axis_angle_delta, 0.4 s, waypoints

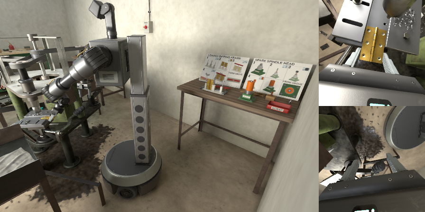R 420 -181 762, 3 14 -99, -98 19 0, 81. L 626 21 652, 60 12 -79, 19 -98 0, 62. Base. Camera -316 1129 1330, 5 -90 -44, -100 -5 0

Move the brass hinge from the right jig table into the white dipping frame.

right position: -0.1 -0.3 0.3; rotation: 1.00 -0.03 0.01 0.5
left position: 0.0 0.0 0.4; rotation: 0.02 0.02 -1.00 0.2; gripper: 5.7
base: 0.0 0.0 0.0
